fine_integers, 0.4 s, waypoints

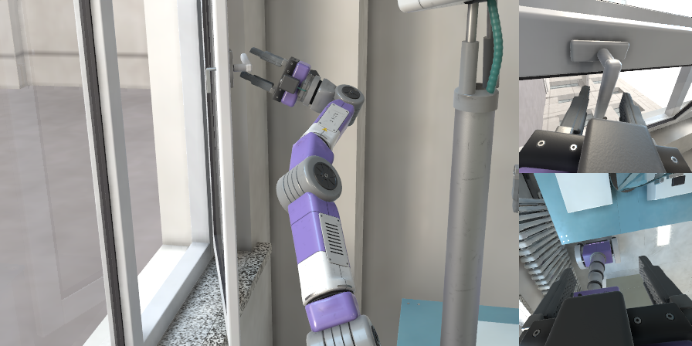R 483 -173 526, 0 0 -100, 0 -100 0, 94. L 541 449 797, -3 92 40, 13 -39 91, 46. Camera -1061 52 1153, 91 22 -35, 22 -97 -3
48329,-17259,52607,31415,-7,-5,9400,54119,44938,79671,-719,-16608,-25204,4579

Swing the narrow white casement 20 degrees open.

48379,-17338,52591,31421,-7,-13,9400,54379,37431,76472,-703,-16608,-25195,4579
